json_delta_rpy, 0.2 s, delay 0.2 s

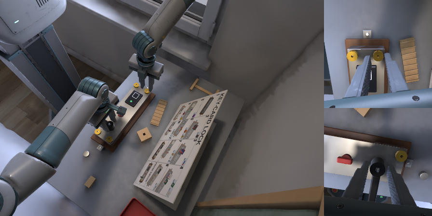R 392 -90 90, 0 0 -100, 2 -100 0, 38. L 421 142 97, 0 0 -100, 99 14 0, 28. Base. Camera 704 -260 852, -20 41 -89, 85 52 5

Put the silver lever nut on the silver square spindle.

{"right": {"position": {"x": -10.1, "y": -47.8, "z": -10.6}, "rotation": {"roll": 0.1, "pitch": -0.2, "yaw": 5.0}}}
